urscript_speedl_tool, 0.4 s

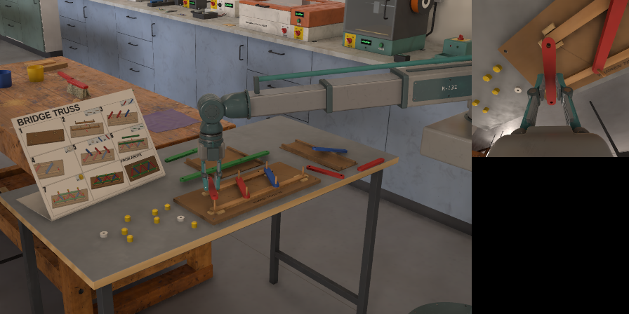R -63 718 1531, 0 100 0, 98 0 19, 19. Base. Camera 790, 0 38 92, 100 -1 0

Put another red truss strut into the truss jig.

speedl(in_tool([0.000, 0.000, 0.044, 0.00, 0.00, 0.00]), a=5)
rq_move(255)
set_base([0.000, 0.000, 0.000])
